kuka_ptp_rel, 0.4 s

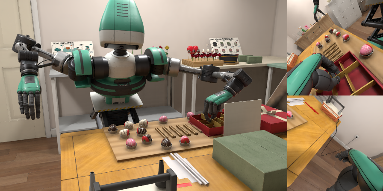R joints 68 127 -44 130 106 -47 15, 428 -416 134, 0 0 -100, 100 0 0, 96, tips 15 -12 123, 21 106 124, 4 106 125, -13 107 122, -28 104 102. L joints 86 63 -59 82 123 -90 -77, 542 284 49, -3 -14 -99, 10 98 -14, 0, tips 15 -40 124, 23 -53 125, 6 -52 125, -10 -42 56, -22 -42 51. Torso joints 100. Base. Camera 1442 -349 435, -91 33 -25, 34 94 -1

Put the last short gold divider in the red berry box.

R: PTP_REL {A1 -0.09, A2 -0.09, A3 0.05, A4 -0.06, A5 -0.06, A6 -0.01, A7 0.05}
L: PTP_REL {A1 -0.91, A2 -0.59, A3 -0.30, A4 -0.78, A5 -0.65, A6 0.33, A7 -0.72}
